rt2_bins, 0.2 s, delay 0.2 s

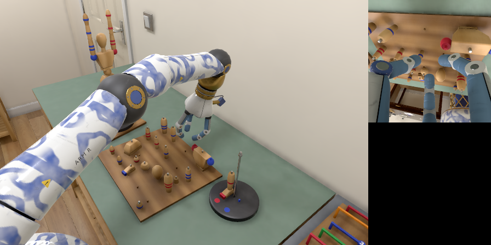R 613 264 119, -24 20 -95, -52 -85 -5, 32, tips 0 -24 146, 21 12 146, -21 12 147. Base. Camera 204 -283 624, 48 67 -56, 81 -59 -1

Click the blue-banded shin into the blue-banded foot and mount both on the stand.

0 131 153 126 141 126 105 197 128 128 128 128 128 128 128 128 128 128 128 128
